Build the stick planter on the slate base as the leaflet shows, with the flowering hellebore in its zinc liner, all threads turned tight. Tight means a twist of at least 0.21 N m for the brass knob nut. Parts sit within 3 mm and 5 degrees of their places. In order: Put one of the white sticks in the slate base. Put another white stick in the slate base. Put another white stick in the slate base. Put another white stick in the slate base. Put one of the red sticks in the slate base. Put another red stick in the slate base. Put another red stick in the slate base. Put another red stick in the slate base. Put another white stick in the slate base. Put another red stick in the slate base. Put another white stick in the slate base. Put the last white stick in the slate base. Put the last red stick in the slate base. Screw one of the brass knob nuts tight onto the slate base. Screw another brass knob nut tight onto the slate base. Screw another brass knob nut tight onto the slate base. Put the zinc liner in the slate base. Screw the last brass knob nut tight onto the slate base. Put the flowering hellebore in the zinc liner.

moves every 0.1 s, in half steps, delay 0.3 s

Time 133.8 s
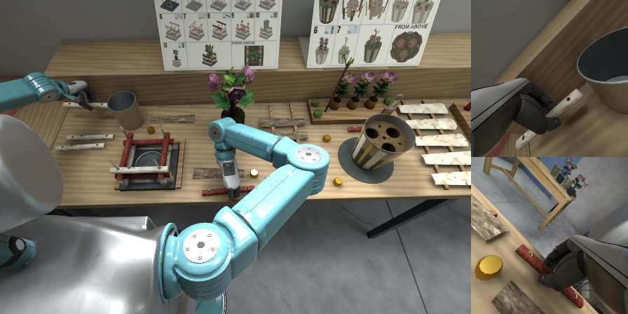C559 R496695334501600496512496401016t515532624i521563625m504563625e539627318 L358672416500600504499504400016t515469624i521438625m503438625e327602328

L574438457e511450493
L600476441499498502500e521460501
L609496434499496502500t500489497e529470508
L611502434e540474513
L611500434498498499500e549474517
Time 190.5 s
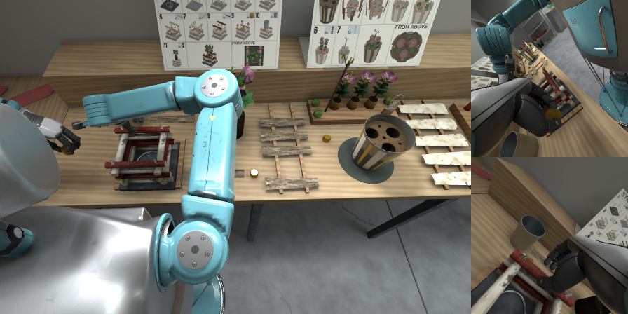C559 R419653374501600504498496600027t515526625i521568625m504568625e492596345 L382648345500600499400500496019t515472624i524439625m507436625e300604307

R545386492498500499500e543446472 L575510490e548488550
R552396490e548456470 L547510493e532496530
R572418486e567470466 L520506496e514500513
R595444482497500501500e583488461 L506500500
R610472480e598508455
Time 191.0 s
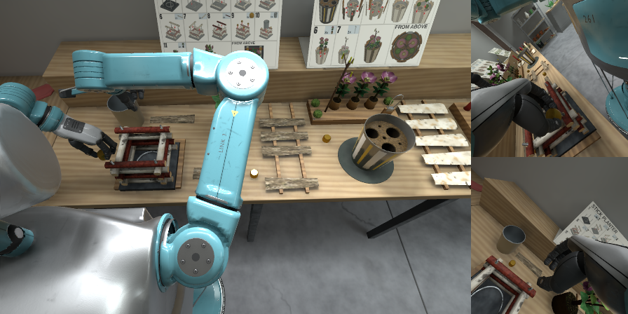C559 R430626372501600503497497600027t515526625i521568625m504568625e502583339 L404651342499600499400499496020t515472624i523438625m507436625e312600320

R617492478496500499500e602520448
R615502480496500499500e598528442
R601502482e585530442
R575500485e560522453
R547500491498500499500
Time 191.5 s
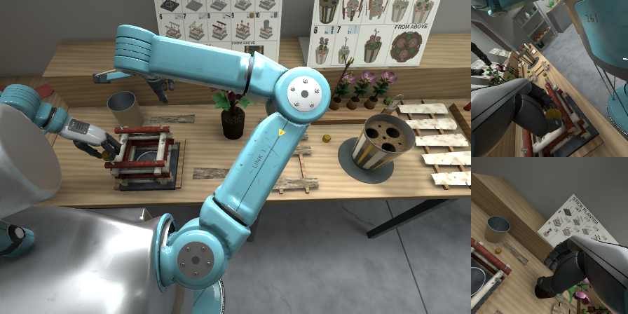C559 R457616367500600502497498600027t515526625i521568625m504568625e525582328 L406651342500600500400500496020t515472624i523438625m507436625e313600322

R520500496
hold
R499500502
hold
hold
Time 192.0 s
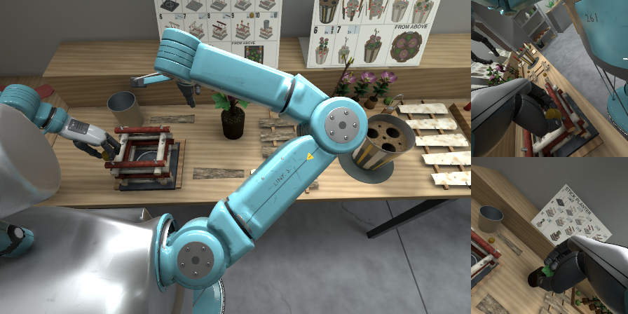C559 R471616364500600501497499600027t515526625i521568625m504568625e540587317 L406651342500600500400500496020t515472624i523438625m507436625e313600322

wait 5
Rt500499500i500501501
Rt500494501i501508502m501504501
Rt500481502i501517503m501515503
Rt500470500i502529500m502527502
Rt501469497i502528497m502531499
Rm502524498
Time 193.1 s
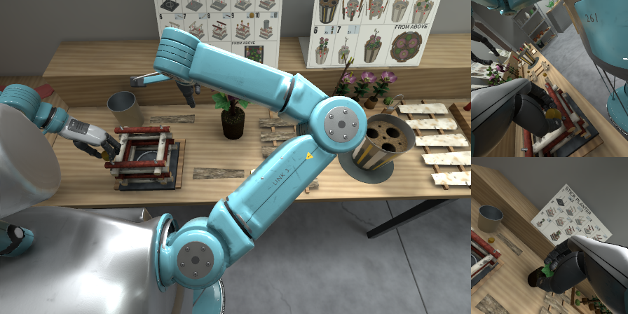C559 R471616364500600500497500600040t515519626i522576627m504573626e539587317 L406651342500600500400500496020t515472624i523438625m507436625e313600322

Ri501510498m501513498
Rt500496499
hold
Rt500499500
hold
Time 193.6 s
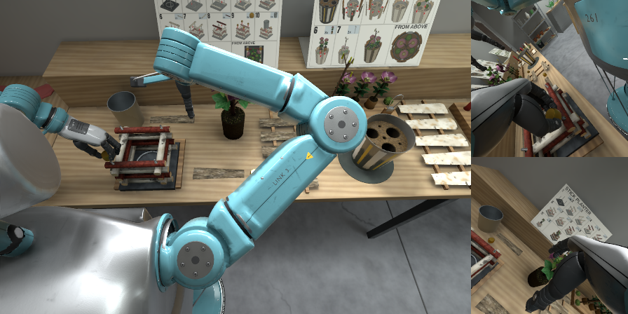C559 R471616364500600500497500600096t515489623i524605624m506606626e539587317 L406651342500600500400500496020t515472624i523438625m507436625e313600322

Li498513495m499514494
L501502498
L501506498500502500500
L501510498
L503510499
L501510498
L500508500
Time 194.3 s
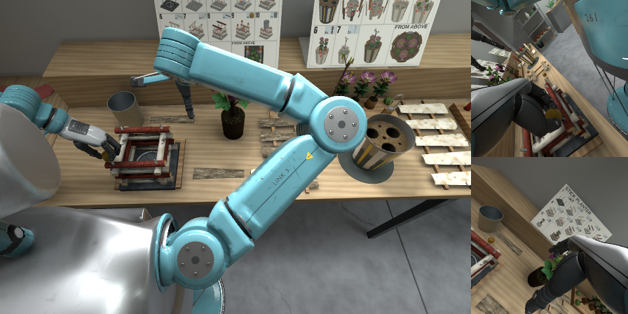C559 R471616364500600500497500600096t515488623i524606624m506606625e539587317 L406652342500600500400500496020t515472624i523439625m507436625e313601322

L500508500
L500510500
L500514500
L500498500
hold
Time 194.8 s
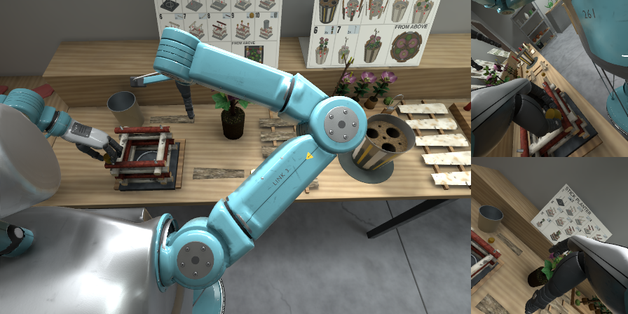C559 R471616364500600501497499600096t515488623i524606624m506606625e539587317 L406654342500600500400500497019t515472624i523439625m507436625e314602322

hold
L500500500
hold
L501500503
L501500504
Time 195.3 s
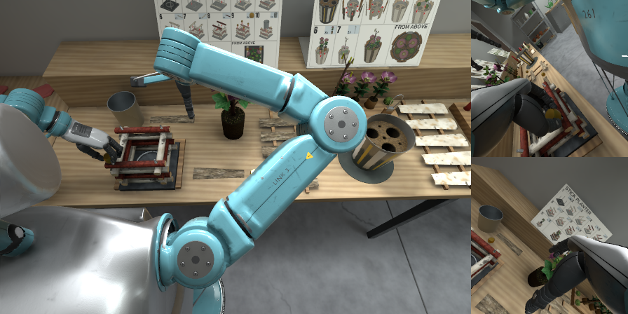C559 R471616364500600500497500600096t515488623i524606624m506606625e539587317 L406654342500600499400500497019t516472624i523439625m507436625e314602322

L499502504
L497502503
L496502501
L494502498
L496502494
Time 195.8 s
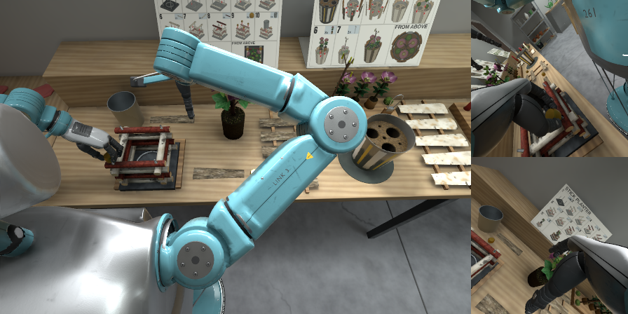C559 R471616364500600501497500600096t515488623i524606624m506606625e539587317 L406654342500600500400500497019t516472624i523439625m507436625e314602323

L498502493
L500502494
L502502494
L506502496
L508502496
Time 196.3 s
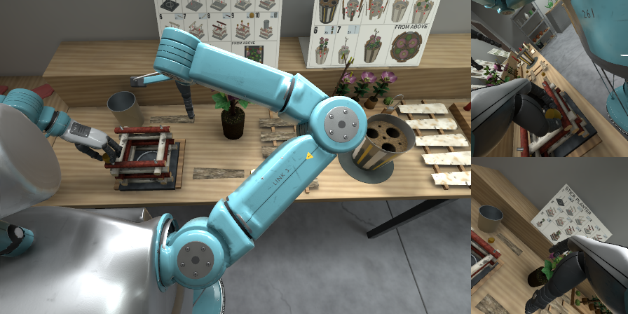C559 R471616364500600500497500600096t515488623i524606624m506606625e539587317 L405654342500600500400500497019t516472624i523439625m507436625e313602322

L508502501
L507500504
L504498508
L503500510
L501500509
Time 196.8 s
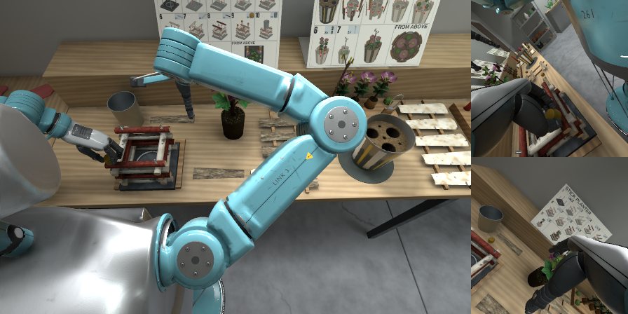C559 R471616364500600500497500600096t515488623i524606624m506606625e539587317 L407655341500600499400500497019t516472624i523439625m507436625e314602323

L497500508
L496500505
L497500501
L498500499
hold
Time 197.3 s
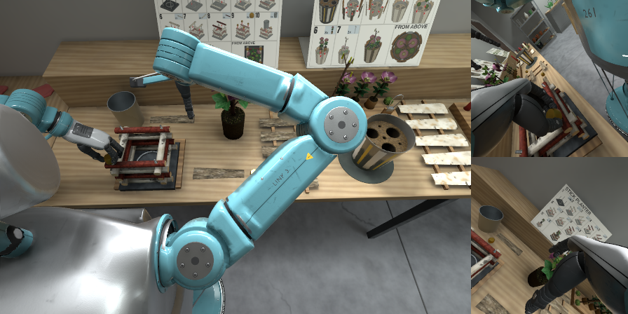C559 R471616364500600501497499600096t515488623i524606624m506606625e539587317 L406655342500600499400500497019t517472624i523439625m507437625e314603323

hold
hold
L499504502
L499508502
L497510501
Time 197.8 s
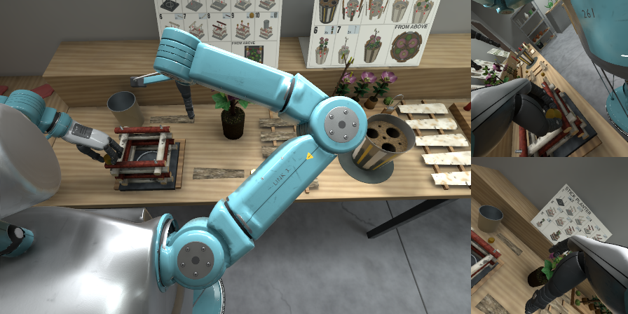C559 R471616364500600501497499600096t515488623i524606624m506606625e539587317 L406655341500600499400500497019t517472624i523439625m507437625e314603323

L499508502
hold
L499502504
hold
hold
